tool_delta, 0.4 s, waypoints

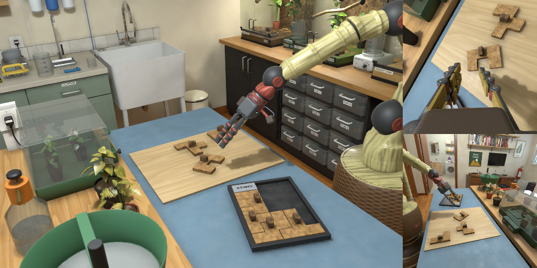R 46 611 1173, -63 77 -3, 43 38 82, 40. Base. Camera 1524, -3 44 90, 100 6 0

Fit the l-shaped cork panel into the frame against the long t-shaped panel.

R577592506488503448500 B500500500
